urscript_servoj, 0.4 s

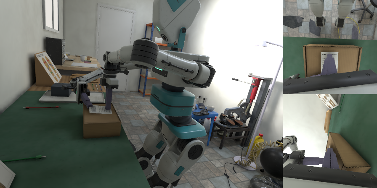R joints 75 27 -102 52 -8 78 -20, 505 -20 92, -30 93 -21, 6 -20 -98, 0. L joints 103 14 -102 97 -78 80 -88, 413 8 95, -1 1 -100, -20 98 1, 0. Torso joints 313. Base. Camera 539 824 422, -34 -90 -27, -94 31 12
servoj([1.3166, 0.4681, -1.7749, 0.9034, -0.1326, 1.3622, -0.3565]) # right
rq_move(255) # right
servoj([1.7981, 0.2404, -1.7787, 1.6974, -1.3632, 1.4007, -1.5283]) # left
rq_move(255) # left
set_torso([0.313])
set_base([0.000, 0.000, 0.0000])

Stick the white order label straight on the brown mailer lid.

servoj([1.3161, 0.4635, -1.7747, 0.8927, -0.1323, 1.3679, -0.3564]) # right
servoj([1.7641, 0.2400, -1.8016, 1.7024, -1.4014, 1.3668, -1.5216]) # left
set_base([0.000, 0.000, -0.0003])
